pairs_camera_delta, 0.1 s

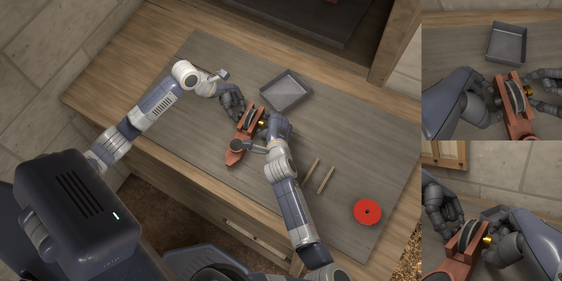R 162 -52 1238, -26 -11 96, 41 -91 0, 20, tips 15 22 124, 15 71 125, 7 44 69, -10 40 61, -22 40 55. L 91 -86 1267, 45 80 39, -49 59 -65, 23, tips 15 -20 124, 15 -73 126, 7 -43 70, -10 -41 61, -22 -40 54. Base. Camera 1165, -14 -43 -89

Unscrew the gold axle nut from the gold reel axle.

R: position x=+3 y=-1 z=-1 rotation rx=-14.0 ry=-6.0 rz=+5.2 grip=+1 thumb thumb_x=+1 thumb_y=+0 thumb_z=+0 index index_x=+0 index_y=+0 index_z=+0 middle middle_x=+0 middle_y=+0 middle_z=+5 ring ring_x=+0 ring_y=+0 ring_z=+3 little little_x=+1 little_y=-1 little_z=+3 | L: position x=+0 y=+0 z=-1 rotation rx=+13.9 ry=+6.2 rz=-4.7 grip=+1 thumb thumb_x=+0 thumb_y=+0 thumb_z=+0 index index_x=+0 index_y=-1 index_z=+0 middle middle_x=-1 middle_y=+0 middle_z=+4 ring ring_x=+0 ring_y=+0 ring_z=+4 little little_x=+0 little_y=+0 little_z=+3 | base forward=+0 left=+0 turn_left=+0.0
